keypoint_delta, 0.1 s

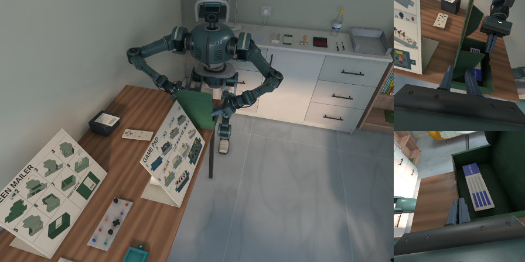R -55 986 1303, 75 64 -18, -24 0 -97, 2. L 79 924 1144, -79 58 19, 23 -1 97, 28. Base. Camera 1048, -1 68 73, 100 1 0

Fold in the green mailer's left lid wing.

R501501499499501499501501507 L485502499497500489503500513 B500500500
